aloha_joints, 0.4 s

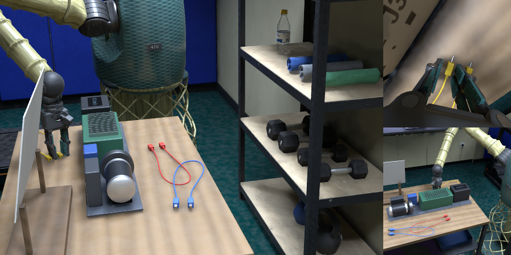R joints 138 58 12 119 -83 -50 24, 584 -439 818, 0 -1 -100, 31 -95 0, 30. Torso joints 623. Base. Camera 2350 -496 1530, -90 27 -35, 30 95 -3
[2.402, 1.007, 0.216, 2.075, -1.451, -0.870, 0.415, 0.27, 0.623, 0.000, 0.000, 0.000]

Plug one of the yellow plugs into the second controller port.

[2.374, 0.995, 0.220, 2.065, -1.456, -0.859, 0.421, 0.18, 0.622, 0.000, 0.000, 0.001]
